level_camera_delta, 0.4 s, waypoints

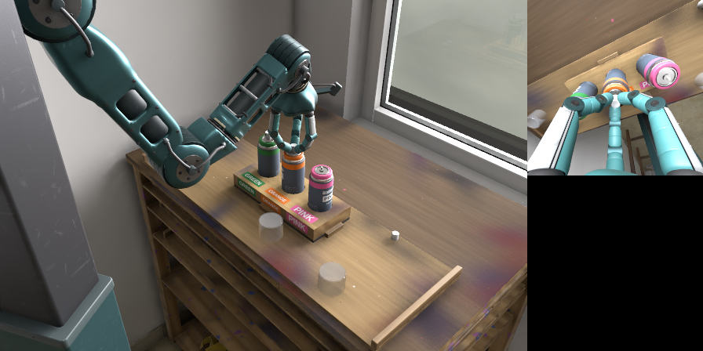R 52 608 941, 0 100 0, -23 0 -97, 8, tips 0 -12 151, 11 7 151, -11 6 151. Base. Camera 769, -1 59 81, 100 2 0

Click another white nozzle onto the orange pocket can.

R500502500500500500492t500510495i487492493m513492493 B500500500
